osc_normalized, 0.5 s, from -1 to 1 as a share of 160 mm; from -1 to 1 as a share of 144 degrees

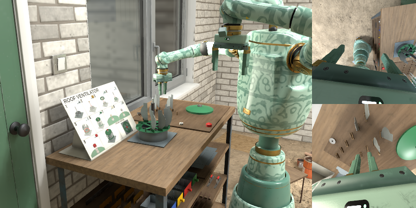R 378 -559 150, 0 -1 -100, -98 -20 0, 22. L 422 260 433, 0 0 -100, 43 -90 0, 110. Base. Camera 1010 1202 621, -30 -91 -28, -95 32 0

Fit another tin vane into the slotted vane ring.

[-0.254, -0.049, -0.124, 0.000, 0.000, 0.000, 0.60, 0.000, 0.000, 0.000, 0.000, 0.000, 0.000, -1.00, 0.000, 0.000, 0.000]
